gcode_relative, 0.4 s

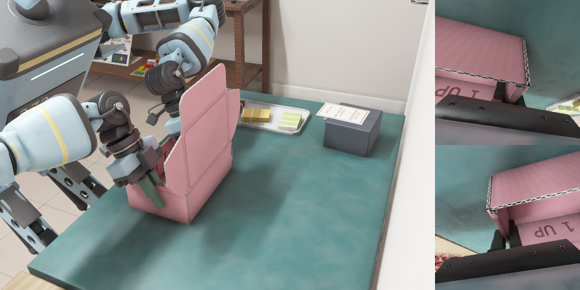R 530 -141 43, 46 0 -89, 0 100 0, 8. L 527 69 23, 45 1 -89, 0 100 1, 9. Base. Camera 942 -665 583, -39 75 -54, 90 43 -5

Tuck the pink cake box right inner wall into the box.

T1 G91 G1 X-0.7 Y-0.4 Z-20.6 A0.2 B0.0 C0.4 S8.8
T2 G91 G1 X0.0 Y0.0 Z0.0 A0.0 B0.0 C0.0 S8.2
